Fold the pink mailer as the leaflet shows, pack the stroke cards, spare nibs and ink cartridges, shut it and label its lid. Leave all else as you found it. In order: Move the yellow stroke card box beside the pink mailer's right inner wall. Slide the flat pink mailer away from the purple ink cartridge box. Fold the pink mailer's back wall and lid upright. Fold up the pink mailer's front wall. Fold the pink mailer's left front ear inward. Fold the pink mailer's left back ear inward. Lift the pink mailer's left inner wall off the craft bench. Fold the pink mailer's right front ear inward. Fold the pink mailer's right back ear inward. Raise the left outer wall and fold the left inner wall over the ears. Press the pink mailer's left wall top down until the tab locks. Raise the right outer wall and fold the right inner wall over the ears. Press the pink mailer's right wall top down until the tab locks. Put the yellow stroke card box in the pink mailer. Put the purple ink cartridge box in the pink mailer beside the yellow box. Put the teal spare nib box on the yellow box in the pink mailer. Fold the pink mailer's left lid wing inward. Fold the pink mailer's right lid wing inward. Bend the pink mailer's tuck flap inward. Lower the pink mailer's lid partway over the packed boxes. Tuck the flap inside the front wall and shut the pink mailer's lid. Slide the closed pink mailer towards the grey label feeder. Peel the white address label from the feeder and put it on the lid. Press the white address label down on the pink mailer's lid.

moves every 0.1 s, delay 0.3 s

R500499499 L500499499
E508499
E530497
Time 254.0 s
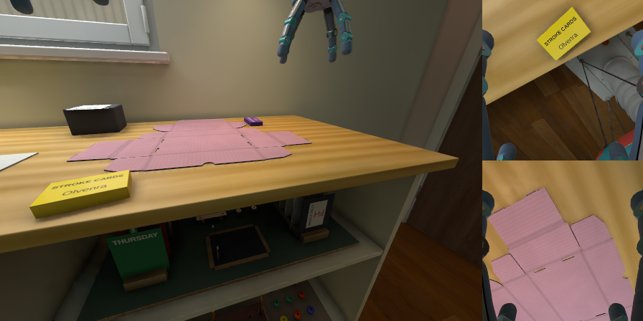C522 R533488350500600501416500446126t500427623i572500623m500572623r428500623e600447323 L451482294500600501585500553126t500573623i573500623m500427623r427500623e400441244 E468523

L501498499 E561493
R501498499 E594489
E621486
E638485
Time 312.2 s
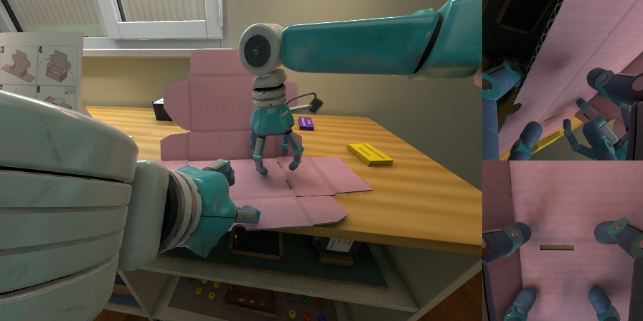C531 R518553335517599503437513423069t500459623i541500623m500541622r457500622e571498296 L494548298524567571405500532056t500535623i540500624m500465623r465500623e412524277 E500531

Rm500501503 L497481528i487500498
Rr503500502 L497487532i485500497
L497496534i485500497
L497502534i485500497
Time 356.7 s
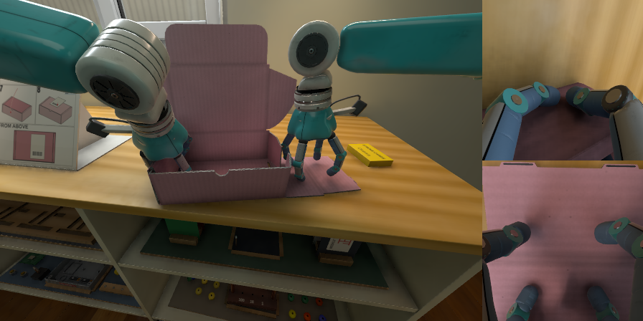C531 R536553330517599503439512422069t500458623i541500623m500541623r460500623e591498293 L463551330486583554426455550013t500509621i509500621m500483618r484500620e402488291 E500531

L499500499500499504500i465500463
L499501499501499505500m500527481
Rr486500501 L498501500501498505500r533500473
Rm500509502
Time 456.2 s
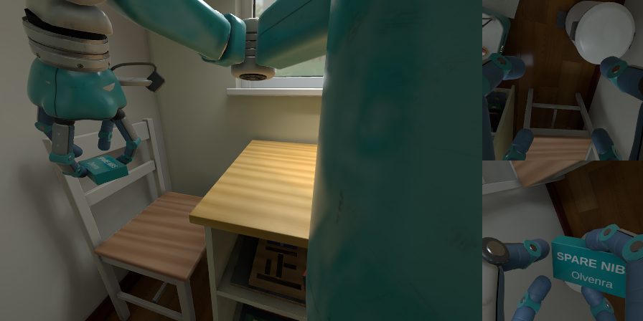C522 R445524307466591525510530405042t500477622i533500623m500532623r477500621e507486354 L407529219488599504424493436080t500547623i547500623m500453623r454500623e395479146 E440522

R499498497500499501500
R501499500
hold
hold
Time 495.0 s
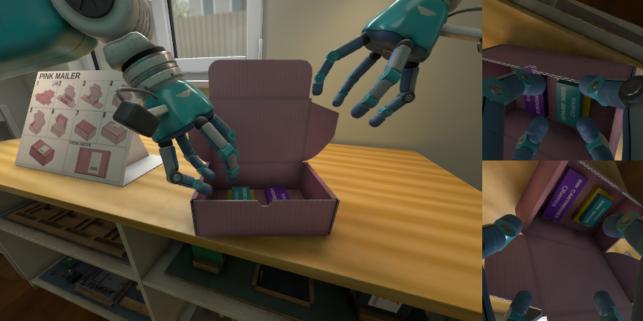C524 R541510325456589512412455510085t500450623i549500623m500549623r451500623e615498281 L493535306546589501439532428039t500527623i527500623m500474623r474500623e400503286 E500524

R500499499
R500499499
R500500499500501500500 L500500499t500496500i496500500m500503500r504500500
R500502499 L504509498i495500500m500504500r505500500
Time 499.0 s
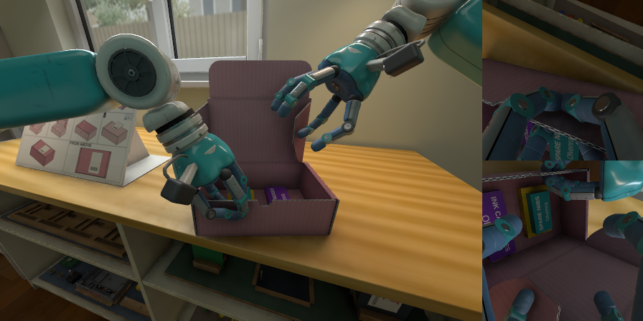C524 R524517319433574498447454571086t500450623i549500623m500550623r455500623e606517278 L498549305546589502439533428001t500506622i507500622m500492622r492500622e404510285 E500524

R505474492524483486500t500480500i520500500m500520500r475500500
R503471498528479484500i519500500m500519500r477500500
R503473500528479484500t500491500e504459516
R500479503525478482500t500495500e500459516
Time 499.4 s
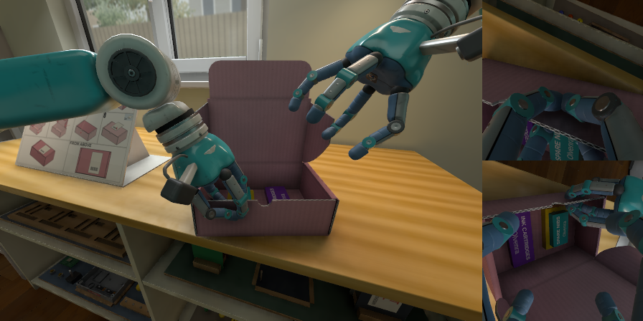C524 R529513308444582504434452558102t500442624i557500624m500557624r446500624e610511280 L498549305546589502439533428000t500506622i507500622m500492622r492500622e404510285 E500524

R497486506522477480500e496458515
R495492509520477478500e492459514
R494495511519477476500e489458513
R492496514518476475500e485461512
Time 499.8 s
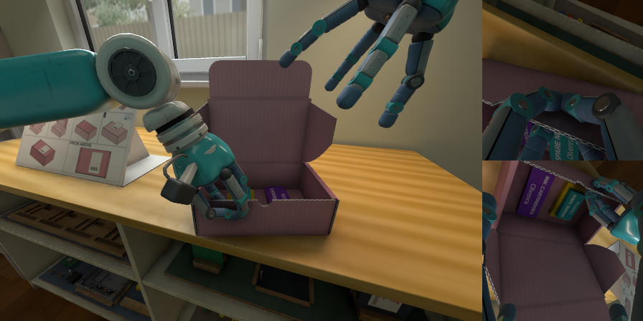C524 R529503309462589524410458512126t500428623i573500623m500573623r427500623e610492287 L498549305546589502439533428000t500506622i507500622m500492622r492500622e404510285 E500524

R492495517518476475500
R491494517518477475500e480468509
R490493518518477476500e482466506
R488491523516479478500e481475506
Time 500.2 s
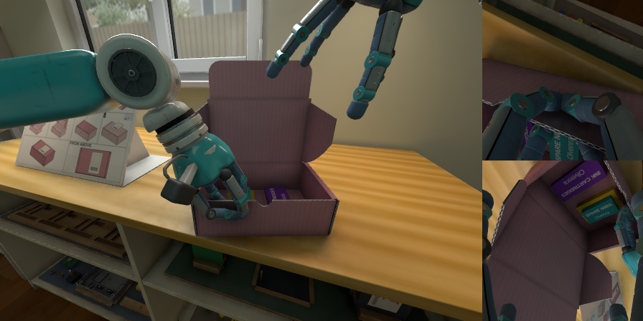C524 R527501315484590541405497470126t500427623i573500623m500573623r427500623e603476292 L498549305546589502439533428000t500506622i507500622m500492622r492500622e404510285 E500524

R486492529512483482500
R482497540505490490500
R480503546498496497500
R485519534490499499500
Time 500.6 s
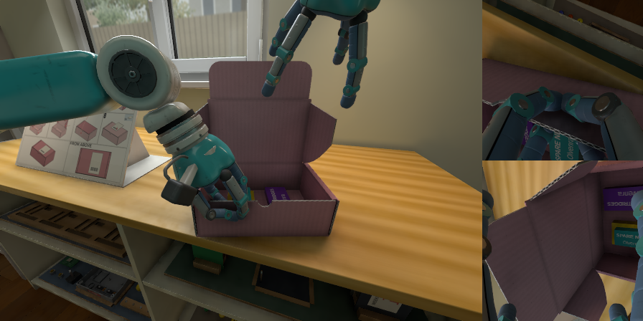C524 R523498323497581559422535448126t500427623i573500623m500573623r427500623e597466294 L498549305546589502439533428000t500506622i507500622m500492622r492500622e404510285 E500524

R492531518485500500500
R497522507489501501500
hold
R500500499
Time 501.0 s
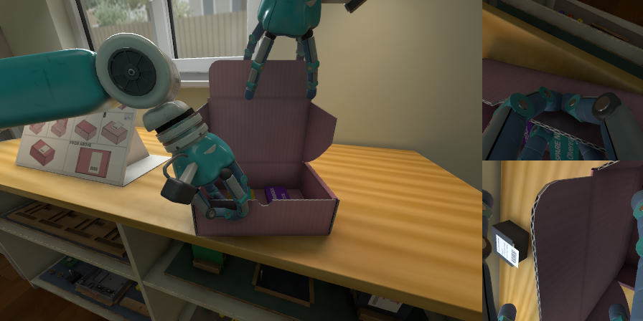C524 R515503341500584554431539439126t500427623i573500623m500573623r427500623e585469298 L498549305546589502439533428000t500506622i507500622m500492622r492500622e404510285 E500524

hold
R501499500
hold
R501499500
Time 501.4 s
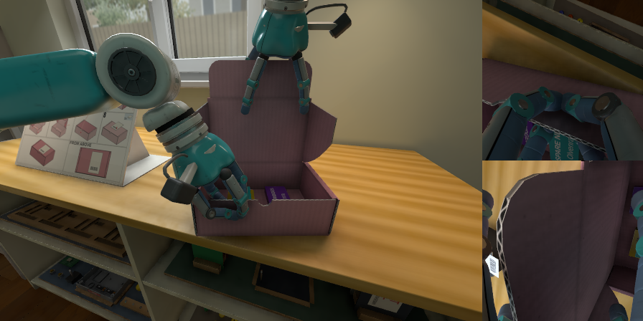C524 R514507342499587549431535437126t500427623i573500623m500573623r427500623e585470298 L498549305546589502439533428000t500506622i507500622m500492622r492500622e404510285 E500524

R501499501
hold
hold
hold
R500509499505499500500
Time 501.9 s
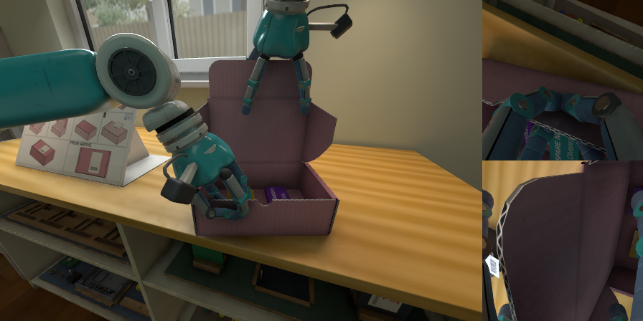C524 R515507342499587549431535437126t500427623i573500623m500573623r427500623e585470298 L498549305546589502439533428000t500506622i507500622m500492622r492500622e404510285 E500524

R500517496511499500500
R500515488516500500500
R501516480519500500500t500501500
R501522480522500500500t500502500
R501529484523500499500
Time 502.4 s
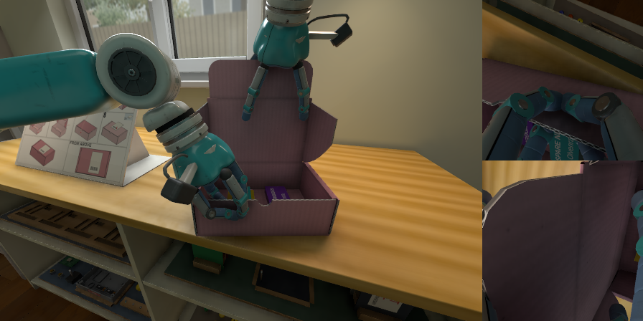C524 R515509341498581559431542441126t500426623i573500623m500573623r426500623e587472298 L498549305546589502439533428000t500506622i507500622m500492622r492500622e404510286 E500524

R502537489520500499500t500503501r503500501
R501529494516500500500t500498499i504500498m500503498r499500499
R503509490499500500500t500493496i507500496m500506496r494500496
R507494488481500500500t500493495m500506496r494500496 Lt500476481i466500470m500531472r533500471
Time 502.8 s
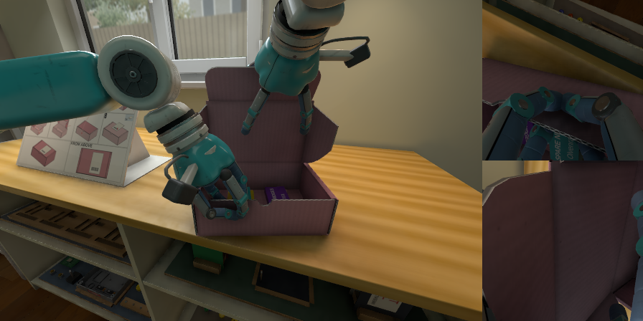C524 R515514334498560580431557456126t500427623i573500623m500573623r426500623e588477298 L498549306546589502439534428000t500506622i507500622m500492622r492500622e404510286 E500524

R512486488473501500500t500494496r495500496 L500507499t500491495i486500492m500513493r513500493
R515481486472500500500 L500505499t500501500i501500500m500499500r499500500
R517479485472500500500 L500504499t500502500i502500500m500498500r498500500
R519477486472500501500t500509505i494500503m500495503r501500501 L499501499t500503500i503500500m500497500r497500500
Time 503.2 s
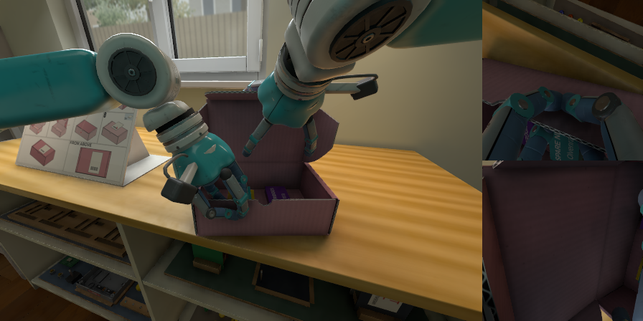C524 R516519329498560580431557455126t500421619i578500620m500577621r421500620e589480297 L498549305546589502439533428001t500506622i507500622m500492622r492500622e404510285 E500524

R525470491475497509500t500514506i486500504m500488504r508500506 L496489499t500504500i504500500m500496500r496500500
R532464497479495518500m500487503r509500505 L493477499t500514500i514500500m500486500r486500500
R536462499481495523500r511500504 L493468499t500515500i515500500m500486500r484500500
R534465502481495524500t500503500m500496500r511500502 L489467499502502500500t500504501i505500501m500496501r495500501
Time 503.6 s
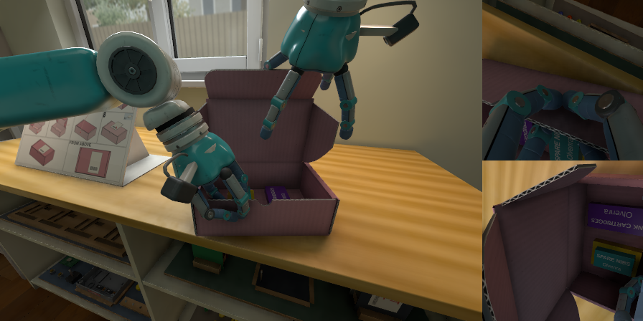C524 R525509321497590543431529434126t500423620i577500621m500577621r419500618e602471292 L498548305546589501439532428007t500509622i510500622m500489622r489500622e404508285 E500524

R527482514482495526500t500502500r507500501 L476466499509514497500t500506501i507500501m500493501r493500501
R519502526484496530500t500504502i490500502m500490502r510500503 L463463498517527494500t500513501i513500501m500487501r488500501
R510518534487498530500t500518505i465500501m500466501r535500501 L458462498520534492500t500522500i522500500m500478500r479500500
R503528538489500529500t500501500i499500500m500499500r501500500 L460464500521534492500t500525500i526500500m500474500r475500500
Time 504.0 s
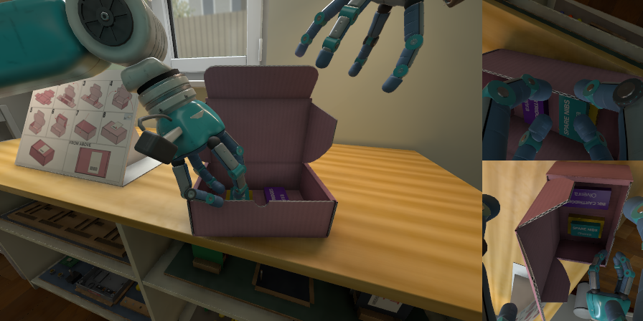C524 R539494322462591514434484427119t500433623i566500623m500565623r433500623e619474282 L493535304546589502436535431029t500521623i521500623m500478623r477500623e397501286 E500524

R499532539489500529500i511500497m500512498r490500497 L467470511522532490500t500526500i528500500m500472500r473500500
R499530537490500528500t500492497i518500497 L476476525522529488500t500523499i525500499m500476499r476500499
R499519523494501517500i509500498m500509498 L488485539520524486500m500485499r484500499
L499492547518520485500i508500499
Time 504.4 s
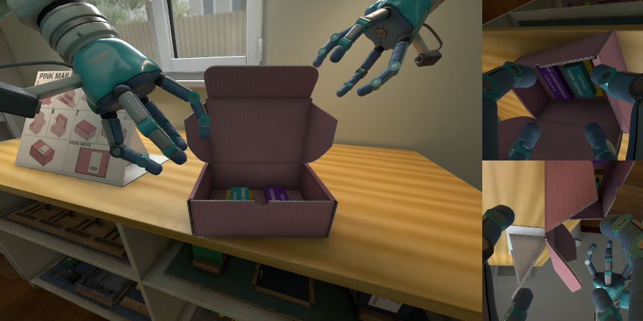C524 R542502337425566495454442433098t500440626i552500626m500551625r448500626e617493282 L476519305557582503420557483078t500546624i545500624m500454624r455500624e379494275 E500524

Rr499500500 L505494550518518485500
R501499499500500500500 L506493551518518484500
L507491552518518484500
L507490548517516485500
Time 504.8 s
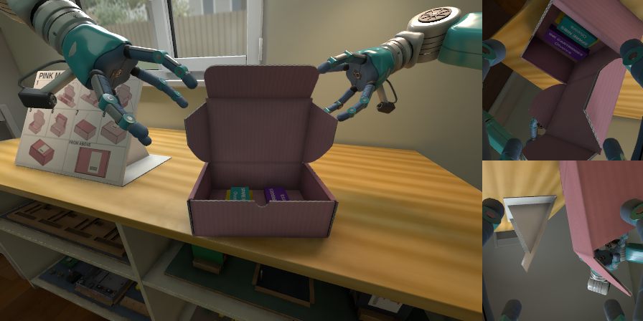C524 R541508346413548491467429438116t500435624i565500623m500565623r435500623e612499283 L472513323574567502435571528115t500565623i564500623m500436623r436500623e383501276 E500524

L505493528511510491500
L502498508505503497500
hold
hold
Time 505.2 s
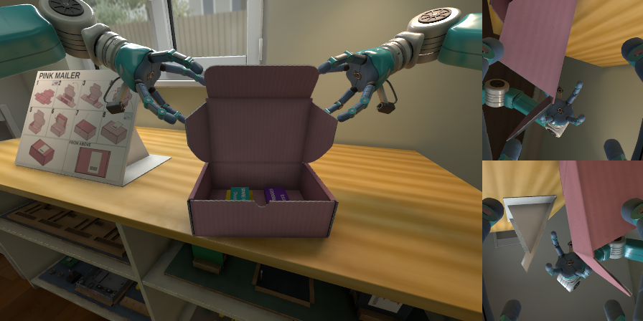C524 R541508346413548491468429438117t500435623i565500623m500565623r435500623e611499283 L475510342587550496461573556116t500565623i565500623m500435623r435500623e395504283 E500524

hold
hold
R499498498
hold
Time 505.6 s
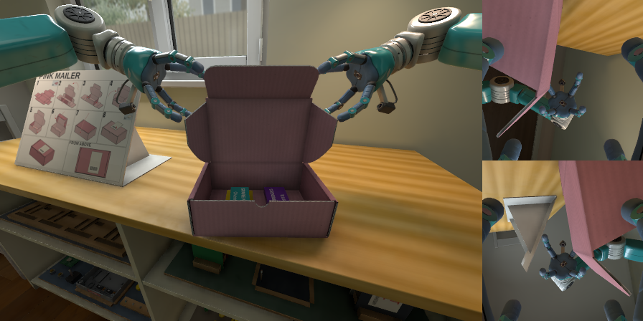C524 R541508346413548491467429438117t500435623i565500623m500565623r435500623e611499283 L475509344588548496464571561116t500565623i565500623m500435623r435500623e398504284 E500524

hold
R500499499
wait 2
R487500497500501500500 L511499500500501500500
R476500495500502500500e497502501 L522499501500502500500
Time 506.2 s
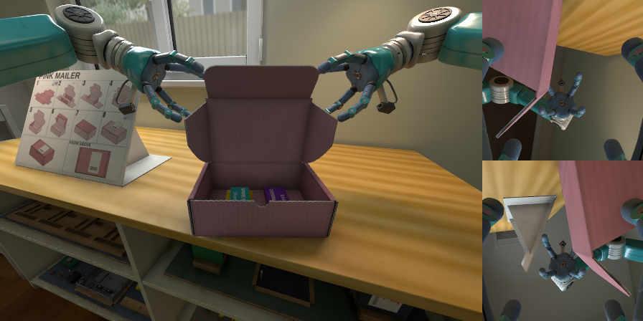C524 R541508345413548491467429438117t500435623i565500623m500565623r435500623e612499283 L475509344588548496464571561116t500565623i565500623m500435623r435500623e398504284 E500524

R478501493 L522500498500502500500
R484500492501501500500 L516501493
R486501490 L513501490
R488501489501500500500 L512501489501500500500
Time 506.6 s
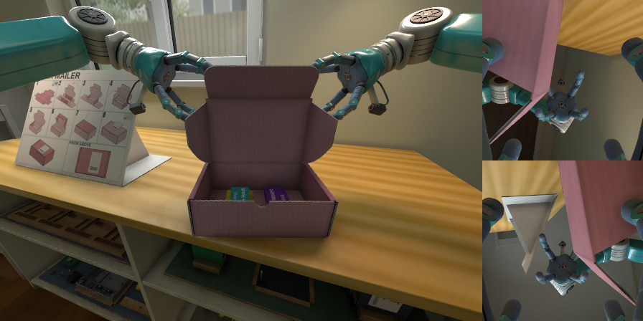C524 R533509344413548492466429439117t500435623i565500623m500565623r435500623e611500284 L482510345588548494466571561116t500565623i565500623m500435623r435500623e402504286 E500524

R493502485505500500500 L507502485505500500500e490506493
R497504479510500500500 L502504479510500500500
R499505474515500500500 L500505475515500500500
R500507473518500500500 L500507473519500500500
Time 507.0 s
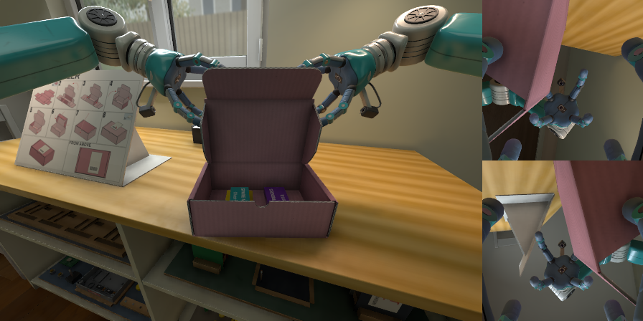C524 R529510339413549494466431436117t500435623i565500623m500565623r435500623e612502281 L487511340587548495466569564116t500565623i566500623m500435623r435500623e401506285 E500524

R500508472524500499500e525509472 L500509471524499501500
R501510469529501497500 L499510469528499502500
R502513468530502494500 L499512468529498505500
R502515471527503492500m500499501 L499516470527497508500
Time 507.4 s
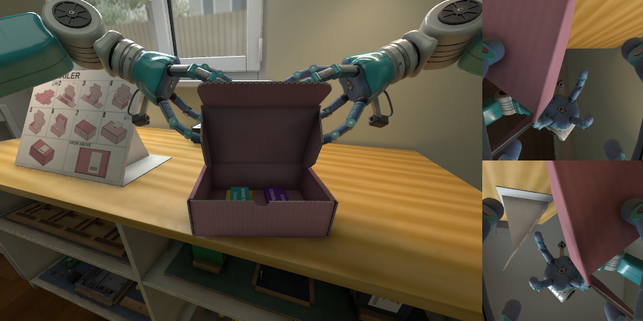C524 R529514328413549508465452419117t500435623i565500623m500566623r435500623e622507271 L487515329587549510464548580116t500565623i565500623m500435623r435500623e391512276 E500524

R502520474518505489500i501500501 L498520474518495511500i501500500
R503525477509507487500i501500500 L496525478509493513500
R504527480505508486500 L496528480506491513500
R503523483504509487500m500499500 L497524483504491513500
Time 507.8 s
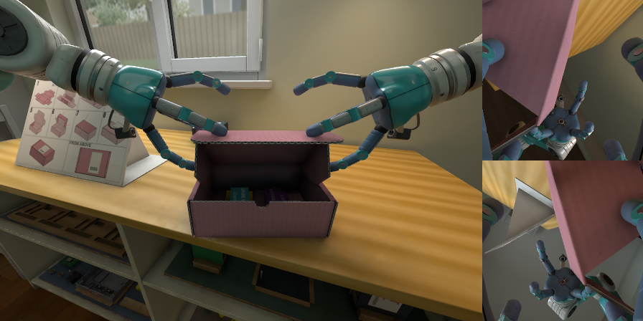C524 R530520317419550530459487410118t500435623i565500623m500566623r435500623e631508261 L486521318581550530458513590116t500565623i565500623m500435623r435500623e384516268 E500524

R502500497499506491500 L498500497499494509500
R502476513493503495500 L498476512493497505500m500499500e509482523
R502465520490502497500m500501500 L498466519491499504500
R502464519490501497500 L499464519490499503500m500501501
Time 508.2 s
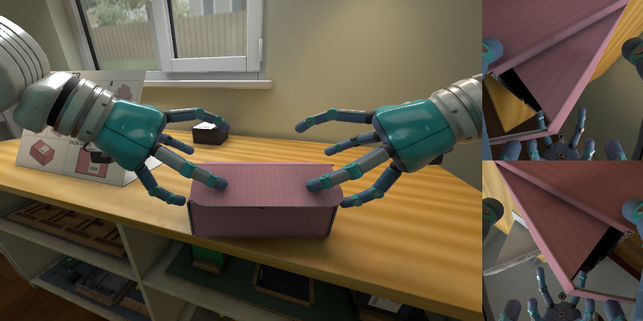C524 R532530310434562542447502415116t500435623i566500623m500565623r435500623e631510258 L484530312565562543446498584117t500565623i566500623m500435623r435500623e384520266 E500524

R501463518491501497500 L499463518490498503500
R501466516491501498500 L499466516491499502500
R500479509494501499500 L499478510495500501500
R500492502
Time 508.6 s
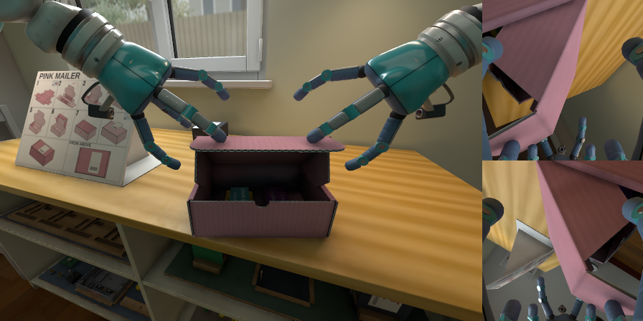C524 R532515319439571534445492417117t500435623i566500623m500566623r435500623e628498270 L483515319561571535443508582117t500565623i566500623m500434623r435500623e389507278 E500524

hold
hold
R503502523499504495500 L503495494504512512500t500504500i504500500m500496499r495500500
R506505546498508490500 L506491489508524524500t500510499i509500499m500491498r490500499
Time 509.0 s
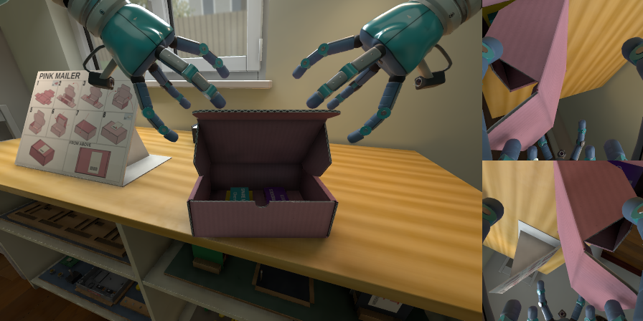C524 R533510321440574531444488418117t500435623i566500623m500566623r435500623e626494273 L483510322560573531443512582117t500565623i566500623m500435624r435500623e390502281 E500524

R506508554498510488500 L510488490509528528500
R502511551499510487500 L513487490509528528500m500492498
R491519539500507488500 L516484489510528528500t500501500m500497500
R479527527502504489500 L520483489510528528500
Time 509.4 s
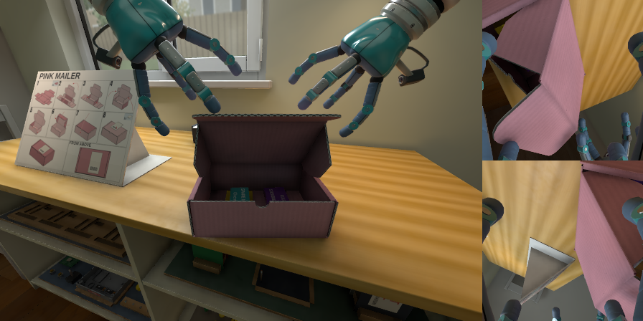C524 R534512334450580533437492423117t500435623i566500623m500566623r435500623e621492278 L485508319548584525463494593126t500572622i572500623m500429623r428500622e394495286 E500524

R473532520503503490500 L525482489509528527500
R472532517503502491500 L528485489508527526500
R474533513502502492500 L529498495506518518500
R477532509502502493500 L528513501503508508500
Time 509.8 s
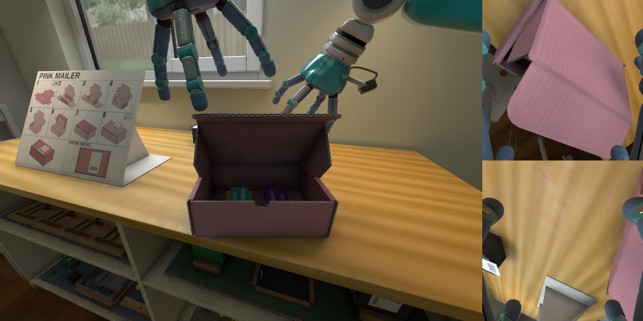C524 R527524352470587538429506430117t500435623i566500623m500566623r435500623e602492291 L494501314515596523519474595126t500575622i575500622m500425622r425500622e417473296 E500524

R486531501502501496500 L517522503502503502500e511486499
R496526492 L506525500503502499500
R500515487 L501523493505501497500
R500506488 L500523487507502496500
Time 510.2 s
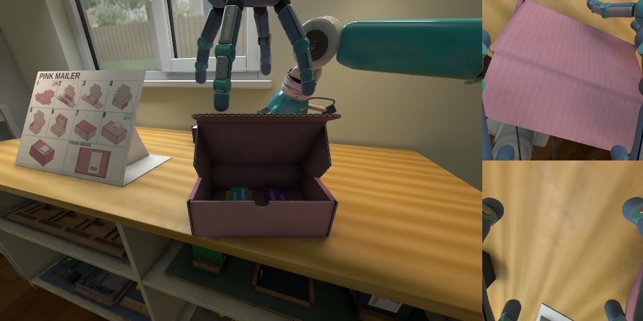C524 R518537356479589541429515431117t500435623i566500623m500566623r435500623e591495294 L504504314502596527540475588126t500575622i575500622m500425622r425500622e431468297 E500524

R500500493 L499521486508502495500
L499521485508502496500
L500520490508503496500r502500501
L500519497508504495500
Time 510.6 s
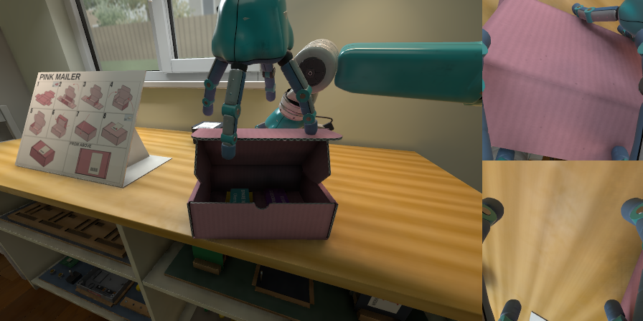C524 R518544352479588542429516432117t500435623i565500623m500565623r435500623e592500292 L505517310508593537541463584126t500575622i575500622m500425622r424500622e428471297 E500524

L500516502507503496500
L500513506506503497500r503500501
L501510510r504500502
L500508513499501501500r505500502
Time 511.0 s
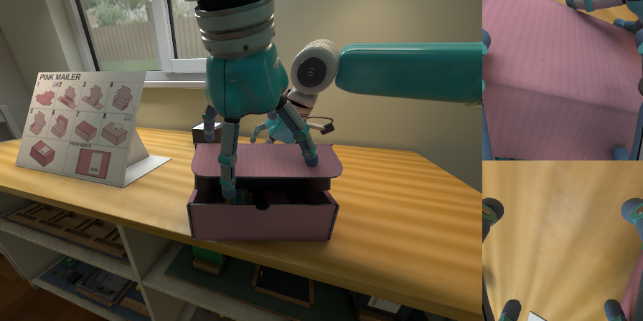C524 R518544352479589542429515431117t500435623i565500623m500565624r435500623e592500292 L505525309517587546542451576126t500575622i575500622m500425622r423500621e425476298 E500524

L500507514495501502500r506500503
L500506515491500502500m500501500r508500503
L500507515488496504500r509500504
Ri502500499 L499507514488492506500r510500504
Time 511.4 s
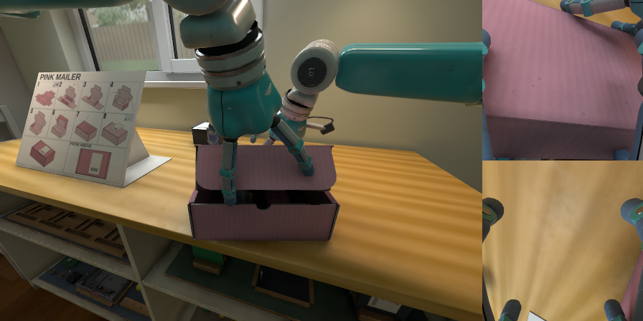C524 R518544352479588542429515431117t500435623i564500624m500565624r435500623e592500292 L505529313519588544545452575126t500575622i575500622m500425622r421500620e423479297 E500524

R500499499500501500500 L499503509493494505500
L500500503498497502500r511500505
Lr511500505
Ri503500499 L499500501r512500505
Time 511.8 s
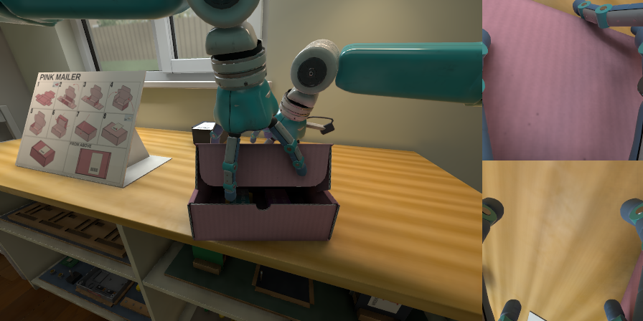C524 R518544352479589542429515432117t500435623i564500623m500565624r435500623e591500292 L505532317513594531543467584126t500575622i575500622m500426622r422500620e426480297 E500524

hold
L499501501501498502500r512500505
L499506497505496504500
Ri503500499 L500512493508494506500r513500505
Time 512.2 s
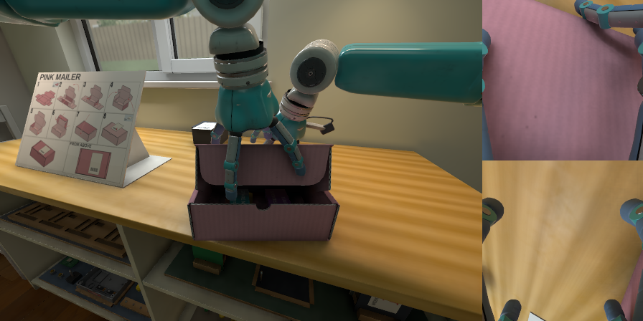C524 R518544352479589542429516432117t500435623i564500623m500565624r435500623e591500292 L505532317513594531543467584126t500575622i575500622m500426622r423500621e426480298 E500524

L500516492510494507500
Ri504500499 L500515493508495507500
L499508494494498505500r512500504
L499500494481501502500
